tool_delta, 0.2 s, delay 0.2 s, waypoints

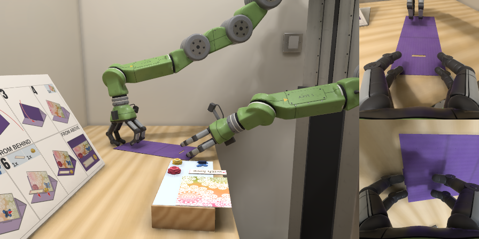R -190 270 951, 15 99 -7, 88 -16 -44, 50, tips 18 -34 131, 18 32 130, -18 32 130, -18 -32 130. L 42 245 855, -77 52 38, 44 0 90, 74, tips 18 45 147, 18 -45 147, -18 -45 147, -18 45 146. Base. Camera 274, 0 18 98, 100 1 0

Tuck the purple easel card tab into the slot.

R500499498499500500483t500508499i500500500m500500500r500500500 L490500505500499500500m500494501r500497501 B500500500
